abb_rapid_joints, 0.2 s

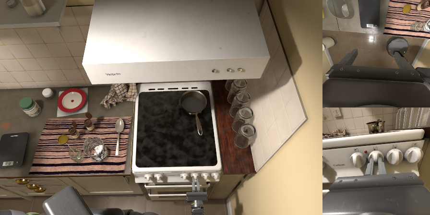R joints -35 35 98 26 28 9, 359 -455 830, 100 0 0, 0 -100 -1, 11. L joints -7 138 69 138 -98 -16, 394 562 1320, 0 0 -100, 0 -100 0, 110. Torso joints 717. Camera -21 -336 2293, 51 4 -86, -1 -100 -5
T_ROB_R: MoveAbsJ [-34.5,35.1,97.5,25.7,27.6,8.9], vmax, fine, tool0;
T_ROB_R: g_MoveTo 10.8;
T_ROB_L: MoveAbsJ [-7.3,137.6,69.1,137.6,-98.5,-15.9], vmax, fine, tool0;
T_ROB_L: g_MoveTo 110.0;
Set_torso [717.1];

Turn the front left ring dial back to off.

T_ROB_R: MoveAbsJ [-34.5,34.8,97.5,25.5,27.9,9.3], vmax, fine, tool0;
T_ROB_R: g_MoveTo 31.8;
